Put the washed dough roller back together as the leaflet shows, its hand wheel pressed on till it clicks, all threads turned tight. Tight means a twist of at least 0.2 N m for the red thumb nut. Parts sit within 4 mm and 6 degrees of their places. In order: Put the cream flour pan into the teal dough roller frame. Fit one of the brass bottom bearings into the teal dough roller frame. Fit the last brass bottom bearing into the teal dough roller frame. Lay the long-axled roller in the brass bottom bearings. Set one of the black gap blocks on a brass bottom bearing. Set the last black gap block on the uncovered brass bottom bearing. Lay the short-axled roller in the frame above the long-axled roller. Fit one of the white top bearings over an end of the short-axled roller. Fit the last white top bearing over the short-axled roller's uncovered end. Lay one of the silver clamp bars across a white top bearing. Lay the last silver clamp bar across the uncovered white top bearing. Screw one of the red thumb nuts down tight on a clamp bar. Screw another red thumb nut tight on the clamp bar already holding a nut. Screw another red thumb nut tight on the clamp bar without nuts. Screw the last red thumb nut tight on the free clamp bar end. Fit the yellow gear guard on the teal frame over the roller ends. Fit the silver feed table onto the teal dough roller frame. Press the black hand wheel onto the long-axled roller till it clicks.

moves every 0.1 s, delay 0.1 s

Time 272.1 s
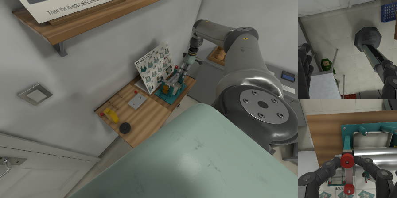C557 R573648417501600501425501434021t500479645i523598632m500518647r477600630e584555347 L369548211501600500580499559126t500576645i523426647m500426647r477426647e421481156 E464556

R501498499501552501500
R501498499500552501500
R501498500500552501500i500501500e495501503
R500498500500552500500i500500501
R500498499501552500500i500501500e500499500
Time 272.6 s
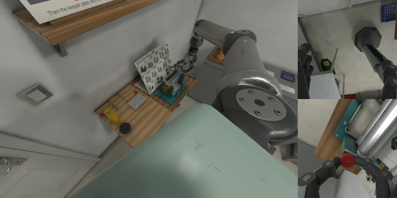C557 R573649417501600500403500526021t500479645i523601630m500518647r477601629e583557347 L369549211501600500580499559126t500576645i523426647m500426647r477426647e421481156 E464556

R501499498501551500500
R501498499501552501500
R500499499500552501500e496499500
R500499498500551501500
R500498498500552501500
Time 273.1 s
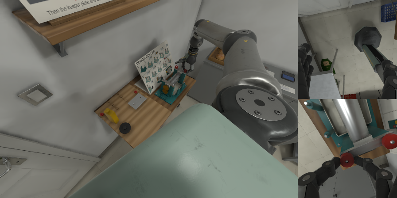C557 R573648417501600501459500591021t500479645i523602630m500518647r477601629e584557347 L369548211501600500580499559126t500576645i523426647m500426647r477426647e421481156 E464556

R500499498500552500500i500502498e498500500
R500499499501551500500 Le498500501
R500498499501552501500
R500498499501551501500
R500498499500547500500m500494498
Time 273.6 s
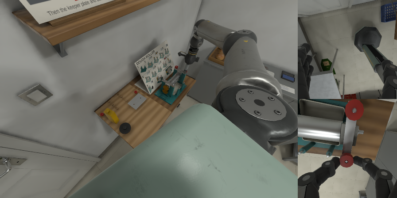C557 R573649417500600501553499585021t500478645i523603628m500517647r477601629e584557346 L369548211501600500581499559126t500576645i523426647m500426647r477426647e421481156 E464556

R500498499500530500500
hold
hold
hold
Rt500502499m500497499
R499499499501497500500t500501500m500499500
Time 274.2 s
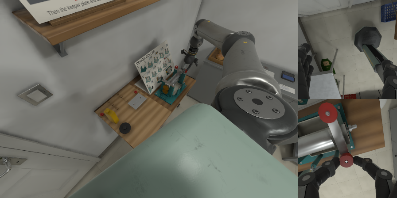C557 R573648417501600500580499561021t500478645i523604628m500517647r477601629e583558347 L369548211501600500580499559126t500576645i523426647m500426647r477426647e420481156 E464556

R499500498500493500500t500499500m500501500
R499501497500488500500m500501500
R499501497500472500500t500498500m500501500
R499500497500455500500m500501500
R499499498500448499500t500495500m500505500
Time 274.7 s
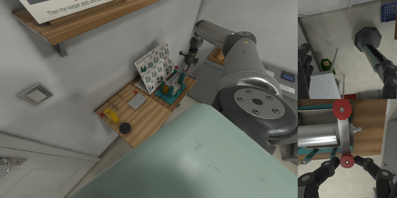C557 R573649417501600501555499583025t500477645i523604628m500520647r477601629e584558346 L369548211501600499580499559126t500576645i523426647m500426647r477426647e420481156 E464556

R499499498500447499500t500493500m500509499r500501500
R499498498499447499500t500495500i500499501
R500499498499447499500m500504500
R500499498500447500500m500501500e499494502
R500499498500447500500
